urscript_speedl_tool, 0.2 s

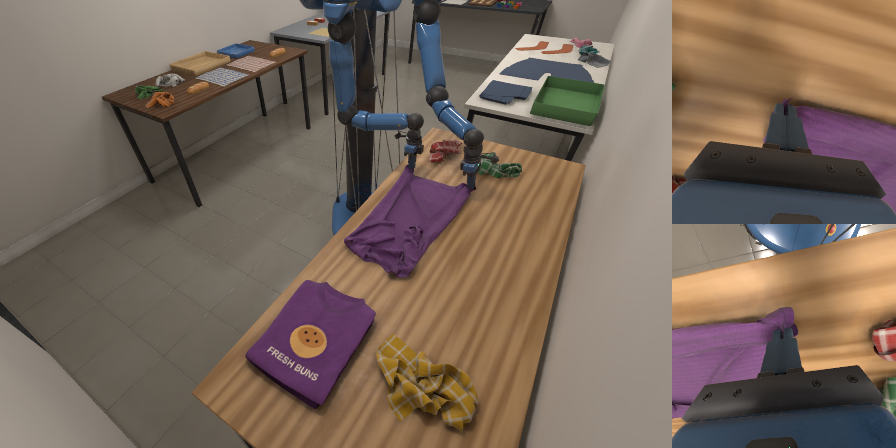R 332 937 1395, 5 100 -3, 55 0 84, 2. L 569 941 1233, 15 98 -10, -54 0 -84, 4. Base. Camera 1798, -3 68 73, 100 4 0

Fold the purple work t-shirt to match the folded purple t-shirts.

speedl(in_tool([-0.085, 0.003, -0.004, -0.01, -0.39, 0.00]), a=5) # right
rq_move(255) # right
speedl(in_tool([-0.070, -0.008, -0.049, -0.02, -0.42, 0.00]), a=5) # left
rq_move(249) # left
set_base([0.000, 0.000, 0.00])
